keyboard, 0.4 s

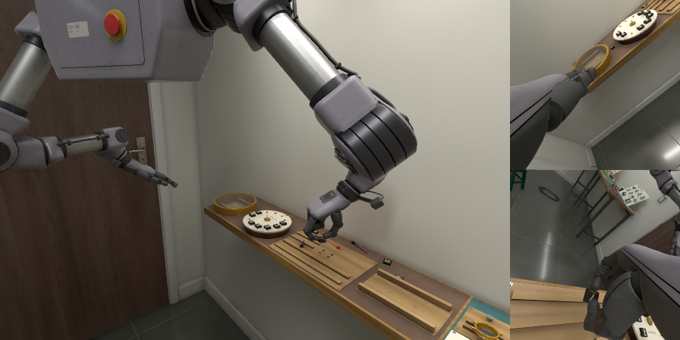R 172 387 675, -8 99 11, -99 -6 -15, 6, tips 15 31 108, 22 58 109, 5 44 63, -12 42 56, -28 40 51. L -378 358 923, 0 100 0, -83 0 -56, 29, tips 56 -104 75, 30 -143 96, 5 -153 102, -20 -145 97, -44 -123 85. Base. Camera 466, 0 28 96, 100 0 0

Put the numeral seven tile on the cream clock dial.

R> a34 r12 w28 q4 x6 L> x1
